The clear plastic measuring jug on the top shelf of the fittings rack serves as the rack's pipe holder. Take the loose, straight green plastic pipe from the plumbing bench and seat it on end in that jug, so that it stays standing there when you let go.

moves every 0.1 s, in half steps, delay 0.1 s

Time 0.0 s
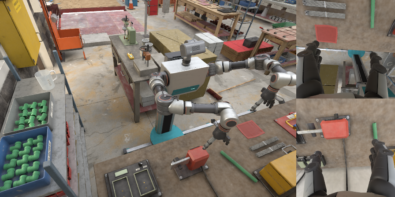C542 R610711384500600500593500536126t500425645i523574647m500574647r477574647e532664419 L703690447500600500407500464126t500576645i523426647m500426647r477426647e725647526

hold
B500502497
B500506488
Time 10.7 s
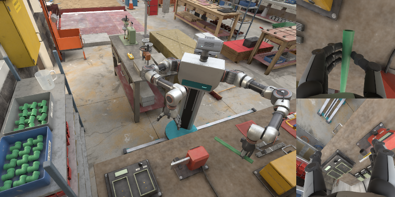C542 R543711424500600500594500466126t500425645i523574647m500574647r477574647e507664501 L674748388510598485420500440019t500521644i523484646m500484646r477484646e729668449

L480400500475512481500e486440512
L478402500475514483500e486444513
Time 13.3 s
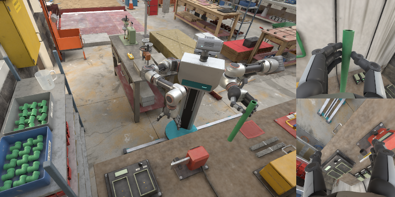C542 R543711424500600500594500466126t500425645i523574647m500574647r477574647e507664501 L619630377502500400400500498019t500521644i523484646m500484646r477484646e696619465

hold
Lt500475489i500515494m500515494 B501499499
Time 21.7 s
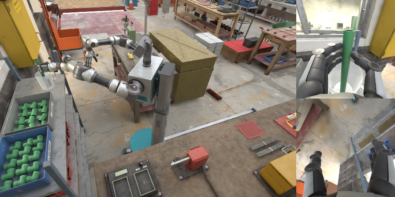C542 R370710607500600500468500405126t500425645i523574647m500574647r477574647e446664644 L281685547400500496496500600021t500523644i523484646m500484646r477484646e392658489

L501500498t500501500i500497500m500498500r500498500
L503500499t500502500i500497500m500497500r500497500
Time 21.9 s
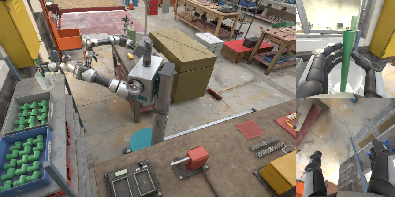C542 R370710607500600500468500405126t500425645i523574647m500574647r477574647e446664644 L281685546400500496496500600023t500524644i523483646m500483646r477483646e392658489

L508500501t500509500i500489500m500489500r500489500
L513500501t500514500i500484500m500484500r500484500
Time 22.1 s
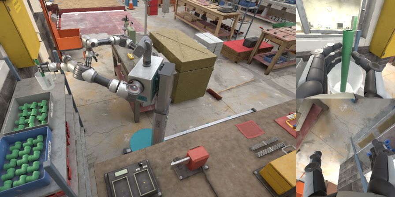C542 R370710607500600500468500405126t500425645i523574647m500574647r477574647e446664644 L281685546400500496496500600025t500525644i523482646m500482646r477482646e392658488

L522498500t500518501i500481500m500481500r500481500
L537496500t500520501i500481500m500480500r500481500
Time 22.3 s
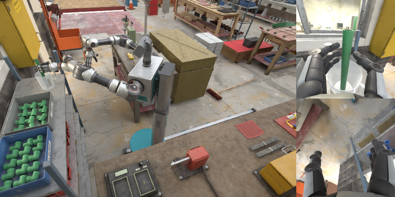C542 R370710607500600500468500405126t500425645i523574647m500574647r477574647e446664644 L283685546400500496496500600045t500533644i523470647m500471647r477471647e392656487

L551492502t500520500i500481500m500481500r500481500
L562486502t500516500i500484500m500484500r500484500
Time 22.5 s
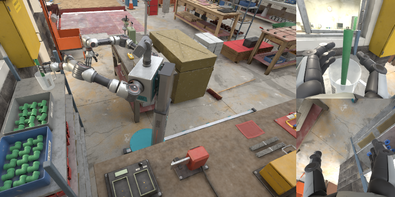C542 R370711607500600500468500405126t500425645i523574647m500574647r477574647e446664644 L288684547400500496496500600068t500544645i523459647m500459647r477459647e392653484

L571480502t500509500
L578478505
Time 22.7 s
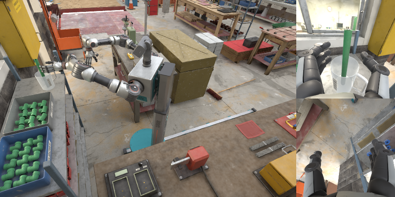C542 R370711607500600500468500405126t500425645i523574647m500574647r477574647e446664644 L295682547400500496496500600087t500554645i523449647m500449647r477449647e394649482

L575478503
L564478503
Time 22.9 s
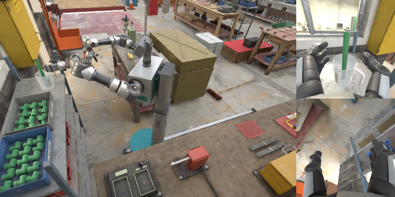C542 R370710607500600500468500405126t500425645i523574647m500574647r477574647e446664644 L302680547400500497497500600091t500555645i523447647m500447647r477447647e395647480

L549482503e514470497
L534488501
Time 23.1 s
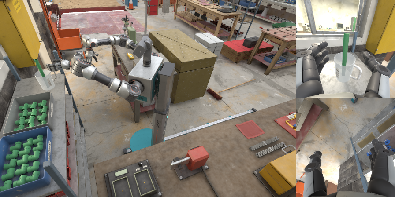C542 R370710607500600500468500405126t500425645i523574647m500574647r477574647e446664644 L310678547400500496496500600091t500556645i523446647m500446647r477446647e396643479

L519492501
hold
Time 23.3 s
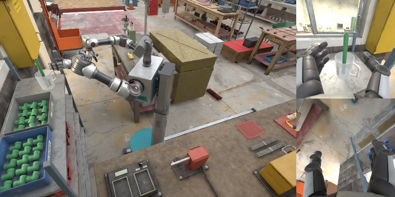C542 R370710607500600500468500405126t500425645i523574647m500574647r477574647e446664644 L314676547400500496496500600092t500556645i523446647m500446647r477446647e397640478

hold
L500500500
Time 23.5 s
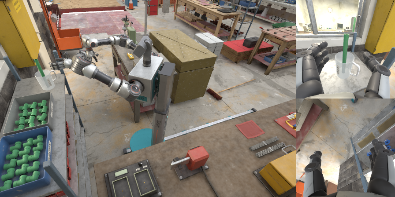C542 R370710607500600500468500405126t500425645i523574647m500574647r477574647e446664644 L314676548400500496496500600092t500556645i523446647m500446647r477446647e398640478

hold
hold
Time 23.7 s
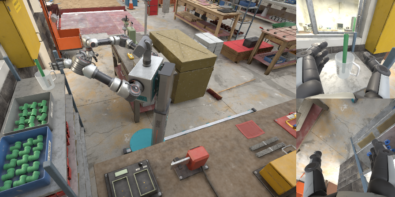C542 R370711607500600500468500405126t500425645i523574647m500574647r477574647e446664644 L314676548400500496496500600092t500556645i523446647m500446647r477446647e398640478

hold
hold
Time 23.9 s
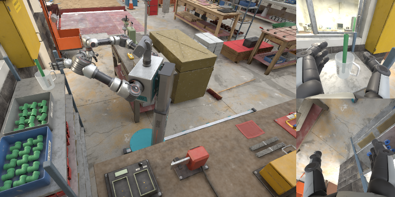C542 R370710607500600500468500405126t500425645i523574647m500574647r477574647e446664644 L315676548400500496496500600092t500556645i523446647m500446647r477446647e398640478

hold
hold
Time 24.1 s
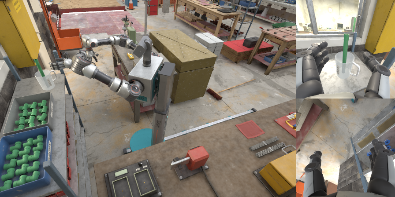C542 R370710607500600500468500405126t500425645i523574647m500574647r477574647e446664644 L315676548400500496496500600092t500556645i523446647m500446647r477446647e398640478

done
